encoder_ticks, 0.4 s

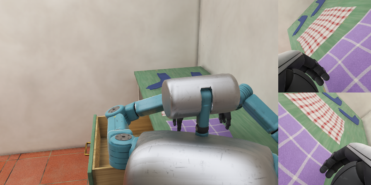R joints 90 21 -47 98 47 -96 33, 649 -85 848, 0 -1 -100, 94 35 -1, 46, tips 15 17 124, 21 77 125, 4 78 125. L joints 102 30 -66 118 52 -115 88, 572 129 849, 0 0 -100, -95 -30 0, 46, tips 15 -17 124, 21 -77 125, 4 -77 125. Torso joints 82. Base. Camera -477 -27 1451, 88 29 -37, 29 -95 -4
3075,2285,1514,3160,2581,950,2428,46,15,17,124,21,77,125,4,78,125,3212,2393,1298,3394,2636,743,3048,46,15,-17,124,21,-77,125,4,-77,125,82,0,0,2048

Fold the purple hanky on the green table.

3038,2289,1497,3160,2554,990,2428,46,15,16,124,21,78,125,4,77,125,3235,2403,1203,3393,2637,796,3120,46,16,-16,124,21,-78,125,4,-78,125,83,0,0,2048
